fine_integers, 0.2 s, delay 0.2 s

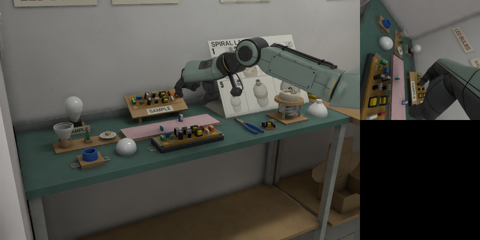R 443 -320 138, 11 -58 -81, 96 -15 24, 37, tips 19 18 149, 20 95 150, 8 53 89, -13 49 80. Base. Camera 482 715 472, 0 -93 -37, -100 0 1
44301,-32032,13789,20045,15916,-3896,3703,1911,1752,14888,1951,9477,15011,817,5251,8930,-1327,4850,7986,0,0,0

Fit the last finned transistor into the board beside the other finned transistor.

44269,-32320,13958,19378,16150,-3920,3709,1922,1726,14888,1921,9506,15009,815,5245,8932,-1325,4850,7997,22,0,2
